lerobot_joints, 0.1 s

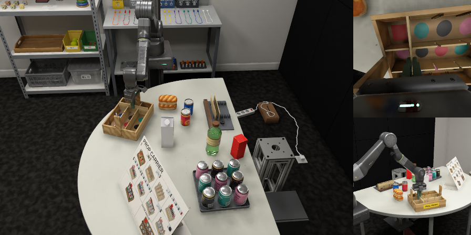R joints 11 60 72 0 49 -76, 622 -176 79, 0 0 -100, 91 -42 0, 3. Torso joints 478. Base. Camera 2029 -117 1184, -75 11 -65, 13 99 2
{"j1.pos": 11.0, "j2.pos": 59.6, "j3.pos": 71.6, "j4.pos": 0.0, "j5.pos": 48.9, "j6.pos": -76.3, "grip.pos": 3, "t1.pos": 477.8, "forward.pos": 0.0, "left.pos": 0.0, "turn_left.pos": 0.0}

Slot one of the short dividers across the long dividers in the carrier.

{"j1.pos": 11.0, "j2.pos": 60.9, "j3.pos": 71.5, "j4.pos": 0.0, "j5.pos": 47.6, "j6.pos": -76.4, "grip.pos": 0, "t1.pos": 477.8, "forward.pos": 0.0, "left.pos": 0.0, "turn_left.pos": 0.0}
